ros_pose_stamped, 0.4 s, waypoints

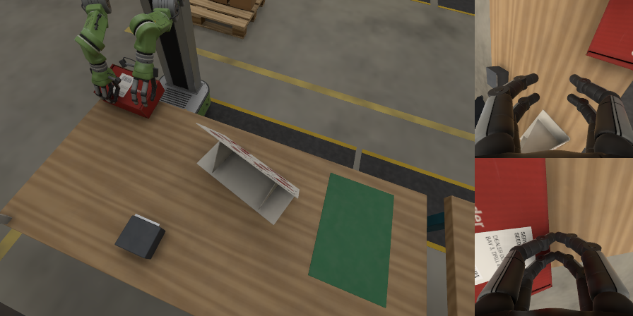R 618 113 896, 21 -1 -98, 98 -4 21, 0, tips 18 -2 145, 18 8 146, -18 6 147, -18 -4 145. L 631 326 996, 50 -3 -86, -85 -22 -48, 48, tips 19 32 147, 18 -32 147, -18 -32 147, -18 32 147. Base. Camera 1092 861 1716, -44 -12 -89, -35 94 4
right_pose: {position: {x: 0.6178, y: 0.1130, z: 0.8961}, orientation: {x: 0.719, y: 0.687, z: 0.070, w: 0.076}}
right_gripper: {position: 0.0000}
right_thumb: {thumb_x: 0.0183, thumb_y: -0.0024, thumb_z: 0.1453}
right_index: {index_x: 0.0184, index_y: 0.0080, index_z: 0.1462}
right_middle: {middle_x: -0.0184, middle_y: 0.0064, middle_z: 0.1473}
right_ring: {ring_x: -0.0184, ring_y: -0.0035, ring_z: 0.1454}
left_pose: {position: {x: 0.6307, y: 0.3264, z: 0.9960}, orientation: {x: -0.751, y: 0.607, z: -0.210, w: 0.153}}
left_gripper: {position: 0.0484}
left_thumb: {thumb_x: 0.0186, thumb_y: 0.0320, thumb_z: 0.1467}
left_index: {index_x: 0.0184, index_y: -0.0324, index_z: 0.1470}
left_middle: {middle_x: -0.0184, middle_y: -0.0322, middle_z: 0.1467}
left_ring: {ring_x: -0.0184, ring_y: 0.0317, ring_z: 0.1468}
base: {forward: 0.0000, left: 0.0000, turn_left: 0.000}

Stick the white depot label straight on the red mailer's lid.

right_pose: {position: {x: 0.6229, y: 0.1124, z: 0.9010}, orientation: {x: 0.719, y: 0.687, z: 0.070, w: 0.077}}
right_thumb: {thumb_x: 0.0183, thumb_y: 0.0085, thumb_z: 0.1396}
right_index: {index_x: 0.0184, index_y: -0.0117, index_z: 0.1360}
right_middle: {middle_x: -0.0184, middle_y: -0.0162, middle_z: 0.1350}
right_ring: {ring_x: -0.0184, ring_y: 0.0156, ring_z: 0.1353}
left_pose: {position: {x: 0.6311, y: 0.3264, z: 0.9959}, orientation: {x: -0.751, y: 0.607, z: -0.210, w: 0.152}}
left_gripper: {position: 0.0481}
left_thumb: {thumb_x: 0.0186, thumb_y: 0.0324, thumb_z: 0.1470}
left_index: {index_x: 0.0184, index_y: -0.0319, index_z: 0.1471}
left_middle: {middle_x: -0.0184, middle_y: -0.0322, middle_z: 0.1466}
left_ring: {ring_x: -0.0184, ring_y: 0.0320, ring_z: 0.1468}
base: {forward: 0.0001, left: 0.0000, turn_left: 0.000}
